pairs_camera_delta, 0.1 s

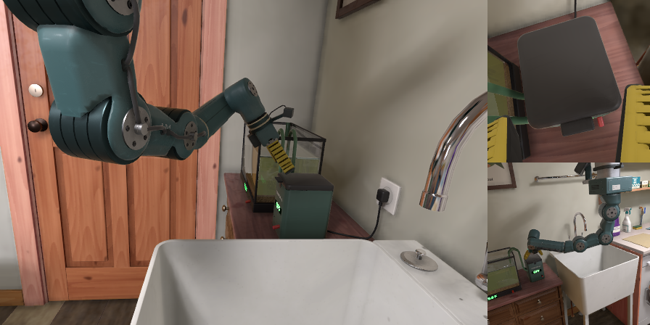R 117 9 824, 52 81 28, 11 27 -96, 92. Base. Camera 426, 7 -96 -26

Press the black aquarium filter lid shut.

position x=-32 y=-22 z=-10 rotation rx=+0.1 ry=+0.4 rz=-1.4 grip=+1 | base forward=+0 left=+0 turn_left=+0.0
